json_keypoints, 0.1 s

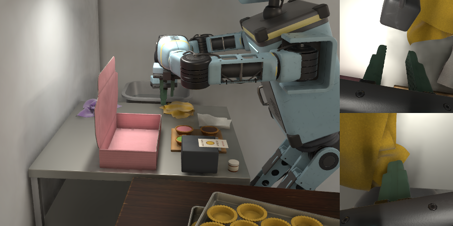R 495 -180 27, 0 0 -100, 96 29 0, 0. L 478 -40 114, 0 -17 -99, -100 2 0, 30. Base. Camera 460 1450 580, 0 -94 -35, -100 -1 3
{"right": {"points": [494.3, -179.6, 146.5, 485.3, -183.0, 26.5, 504.4, -177.1, 26.5]}, "left": {"points": [478.0, -19.3, 232.2, 453.1, -39.3, 113.8, 502.9, -40.4, 114.0]}, "base": [0.0, 0.0, 0.000]}

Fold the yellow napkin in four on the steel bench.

{"right": {"points": [494.3, -179.6, 146.9, 485.3, -183.2, 26.9, 504.3, -176.9, 26.9]}, "left": {"points": [478.1, -19.1, 232.0, 453.2, -39.1, 113.7, 502.9, -40.2, 113.9]}}
